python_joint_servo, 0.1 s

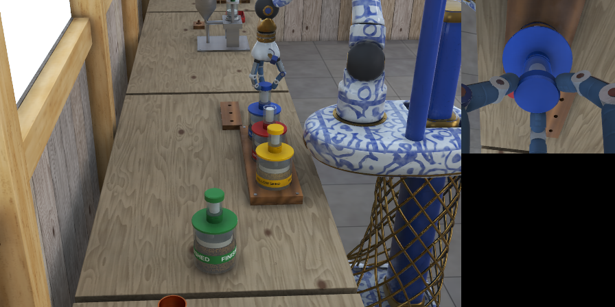R joints -78 -28 -103 130 -37 50 19, 328 -194 995, 0 -1 -100, 95 -32 0, 41, tips 0 -30 145, 25 14 145, -23 14 145. Torso joints 578. Base. Camera 525 1693 1749, -4 -88 -47, -100 4 0
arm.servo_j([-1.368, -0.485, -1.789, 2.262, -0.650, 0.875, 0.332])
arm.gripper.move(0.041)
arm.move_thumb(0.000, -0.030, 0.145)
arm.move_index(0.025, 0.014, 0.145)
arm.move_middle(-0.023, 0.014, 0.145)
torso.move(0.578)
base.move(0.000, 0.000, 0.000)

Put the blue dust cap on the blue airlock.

arm.servo_j([-1.387, -0.493, -1.811, 2.267, -0.665, 0.862, 0.344])
arm.gripper.move(0.026)
arm.move_thumb(0.000, -0.015, 0.139)
arm.move_index(0.007, 0.002, 0.137)
arm.move_middle(-0.007, 0.004, 0.138)
